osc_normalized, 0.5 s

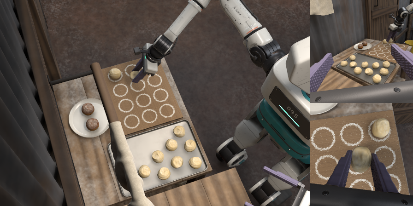R 413 -573 84, 35 -23 -91, -55 -84 0, 40. L 396 124 315, 38 -92 -13, -92 -38 6, 128. Base. Camera 918 190 1639, -28 -35 -89, -81 58 3

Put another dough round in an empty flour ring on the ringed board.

[-0.135, -0.377, -0.300, -0.001, -0.001, -0.099, 0.01, 0.000, 0.000, 0.000, 0.000, 0.000, 0.000, -1.00, 0.000, 0.000, 0.000]
